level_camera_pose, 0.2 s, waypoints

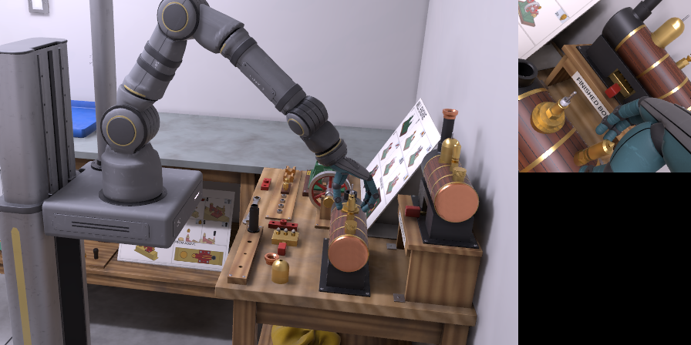R 210 474 1122, 0 100 0, 100 0 1, 38, tips 13 15 104, 20 65 105, 5 65 105. Base. Camera 636, 1 34 94, 100 -4 0
R553618530500600500600500501038t500500500i500500500m500500500 B500500500

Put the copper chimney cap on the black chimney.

R552611531500600500600501508043t500497500i500503500m500503500
